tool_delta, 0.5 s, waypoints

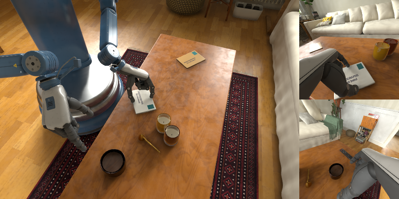R -238 632 348, 37 93 0, 2 -1 -100, 86, tips 21 -7 177, 21 139 178, 8 62 106, -14 57 94, -30 56 85. L -40 798 636, 13 89 -43, -96 1 -27, 53, tips 23 -16 177, 22 -118 178, 9 -62 94, -14 -58 84, -30 -58 76. Camera 1225, 0 79 61, 100 0 0

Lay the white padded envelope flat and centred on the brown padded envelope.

R500500500500500500499t500500500i500500500m500499500r500500499l500500499 L508501485500500500485t500485499i501515499m500499496r499498496l500499497
